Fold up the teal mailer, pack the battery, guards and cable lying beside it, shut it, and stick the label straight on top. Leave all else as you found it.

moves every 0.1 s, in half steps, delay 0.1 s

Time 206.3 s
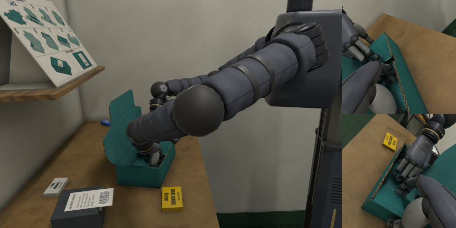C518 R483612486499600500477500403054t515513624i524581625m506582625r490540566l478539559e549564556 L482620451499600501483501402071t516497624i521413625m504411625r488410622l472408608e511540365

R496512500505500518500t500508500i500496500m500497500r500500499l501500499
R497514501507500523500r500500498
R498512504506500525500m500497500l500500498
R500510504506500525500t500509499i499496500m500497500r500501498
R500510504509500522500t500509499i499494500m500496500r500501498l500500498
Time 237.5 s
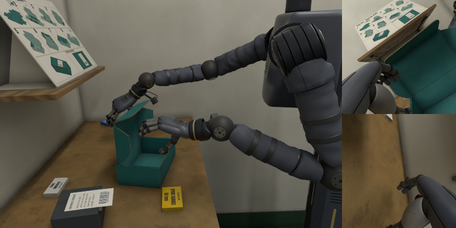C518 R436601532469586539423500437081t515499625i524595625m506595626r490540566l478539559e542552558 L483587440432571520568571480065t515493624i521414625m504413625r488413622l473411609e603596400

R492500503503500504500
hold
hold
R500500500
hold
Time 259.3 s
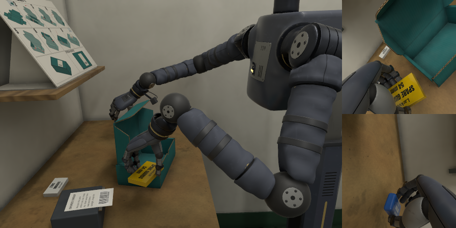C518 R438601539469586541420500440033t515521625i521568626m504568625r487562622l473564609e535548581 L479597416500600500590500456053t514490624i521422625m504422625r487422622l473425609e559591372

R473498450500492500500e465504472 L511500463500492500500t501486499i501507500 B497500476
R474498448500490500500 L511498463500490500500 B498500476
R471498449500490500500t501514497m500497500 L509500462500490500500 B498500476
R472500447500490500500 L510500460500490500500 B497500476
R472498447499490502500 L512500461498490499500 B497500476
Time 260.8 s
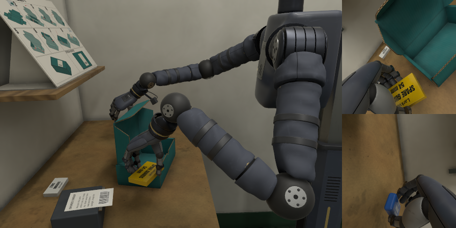C518 R437601538468586541421500439032t516521625i521569626m504568625r487562622l473564609e541553570 L479597415500600500590500456053t515490624i522422626m504422625r488422622l473425609e559588367

R484498464500494500500 L508500473500494500500 B499500487
R485496466500494500500 L509498476500494500500 B499500489
R485500471500494500500 L506498478500494500500 B499500490
R487500476500496500500 L507500481 B499500492
R491498478500496500500e486492487 L505500485500496500500 B499500494
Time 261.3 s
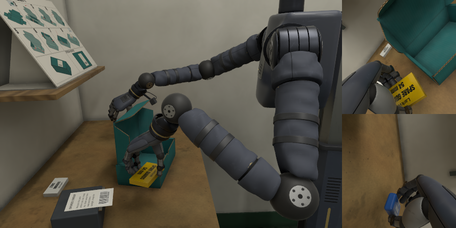C518 R436601536468586541421500439032t516521625i521569626m504568625r487562622l473564609e541553567 L480597414500600500590500457053t516490625i521422626m504422625r488423622l473425609e560587366

R493498481 L504500487t499486499 B499500496
R494498484499498502500 L505500489500498500500
R494500488500498500500 L504500491500498500500
R495500491500498500500 L503500493
hold
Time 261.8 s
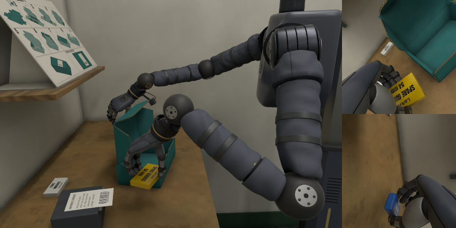C518 R435601533468586540422500437032t516521625i521569626m504568625r487562622l473564609e540552565 L481597412500600500591500459053t516490625i521422626m504422625r488423622l473425609e562587365

hold
hold
R524496492500496500500
R548494483500494500500
R556492480498494499500
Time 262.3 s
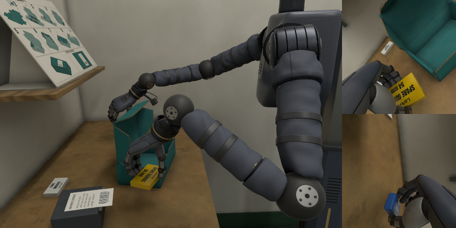C518 R440600531466586539424500435032t516521625i521569626m504568625r487562622l473564609e543553568 L481597412500600500591500459053t515490624i521422626m504422625r488423622l473425609e563587365

R555490482498494499500
R555492482499492497500
R554492479499492497500
R554492479499492497500
R555492482499494497500
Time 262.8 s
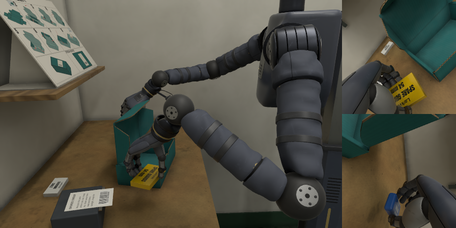C518 R455598525465586536429500430032t516521625i521569626m504568625r487562622l473564609e551554575 L481597412500600500591500459053t515490624i521422626m504422625r488423622l473425609e563587365

R554492479498494499500
R554492479500492500500
R553492481501492498500e522496519
R553492481499494497500m500496498e520494518
R554492479498494499500e521496517
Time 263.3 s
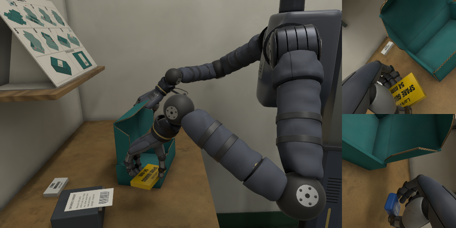C518 R470596520463587533433500426032t516521625i521569626m504568625r487562622l473564609e558554581 L481597412500600500591500459053t515490624i521422626m504422625r488423622l473425609e563587365

R554494479498492499500
R554494479499492497500
R555492482499494497500
R552492478498492499500
R550492475501492498500
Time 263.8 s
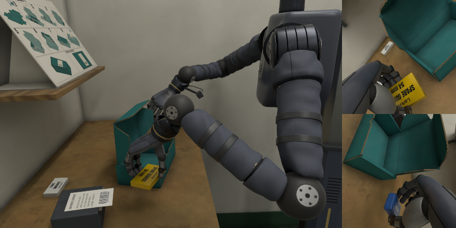C518 R485594514462588529439500421032t516521625i521569626m504568625r487562622l473564609e564554584 L481597412500600500591500459053t515490624i521422626m504422625r488423622l473425609e563586365

R550492473501492498500
R548492470498490499500
R539494446498484499500
R525494419500478500500
R505496405502476501500
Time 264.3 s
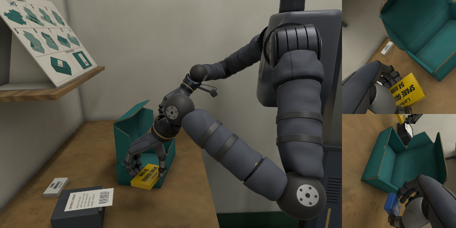C518 R496592501458588524450500413032t516521625i521569626m504568625r487562622l473564609e562557582 L481597412500600500591500459053t515490624i521422626m504422625r488423622l473425609e563587365

R487500403501476503500
R476502407501476503500e436506443
R470506415501476503500
R457516437501480503500 Lt498486499m501504499r499502500
R446530461501484503500
